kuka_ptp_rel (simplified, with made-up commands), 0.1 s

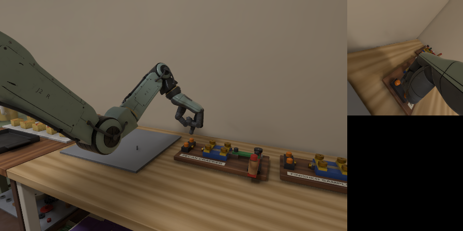R joints 3 41 81 -35 -103 53, 746 -136 92, 0 0 -100, 35 -94 0, 0, tips 27 53 97, 23 58 149, 8 52 90, -14 48 80. Torso joints 582. Base. Camera -17 -432 362, 87 43 -24, 44 -90 0

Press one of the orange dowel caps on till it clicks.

PTP_REL {A1 -0.07, A2 -0.14, A3 -0.27, A4 0.00, A5 0.30, A6 0.27}
